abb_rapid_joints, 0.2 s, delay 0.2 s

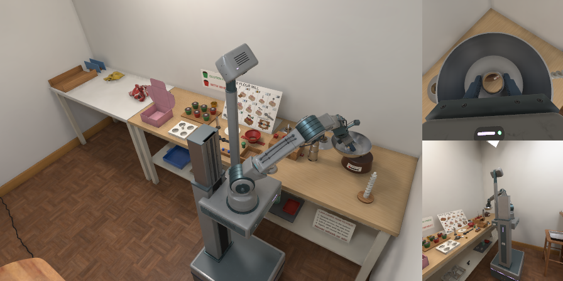R joints -36 45 43 91 -73 38 -109, 389 592 972, 39 40 -83, 71 -70 0, 50. Torso joints 519. Base. Camera 560 -749 2069, -51 58 -64, 80 59 -10
MoveAbsJ [-36.1,44.9,42.7,91.2,-72.8,38.5,-109.3], vmax, fine, tool0;
g_MoveTo 50.0;
Set_torso [519.1];
Set_base [0.0,0.0,0.0];

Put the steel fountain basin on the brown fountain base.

MoveAbsJ [-41.8,57.9,42.5,70.0,-70.5,42.9,-121.0], vmax, fine, tool0;
g_MoveTo 39.7;
Set_base [-0.1,0.0,0.0];
